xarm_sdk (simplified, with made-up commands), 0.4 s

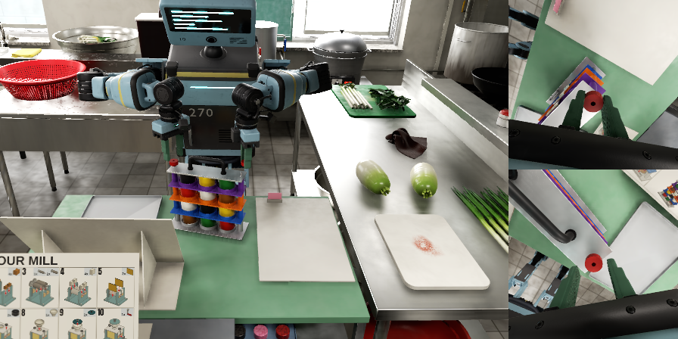R 489 -112 1112, 0 0 -100, 73 -69 0, 42. L 544 118 1115, -1 -1 -100, 97 26 -1, 26. Base. Camera 1737 84 1733, -88 4 -47, 4 100 3
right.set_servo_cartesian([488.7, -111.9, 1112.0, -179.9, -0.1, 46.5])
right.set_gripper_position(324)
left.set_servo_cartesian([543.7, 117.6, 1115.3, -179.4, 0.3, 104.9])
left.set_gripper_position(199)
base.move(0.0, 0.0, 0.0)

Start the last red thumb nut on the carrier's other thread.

right.set_servo_cartesian([488.5, -111.9, 1111.9, -179.9, -0.1, 46.5])
left.set_servo_cartesian([548.7, 105.8, 1107.9, -180.0, 0.0, 104.9])
left.set_gripper_position(0)
base.move(-0.2, 0.0, 0.0)
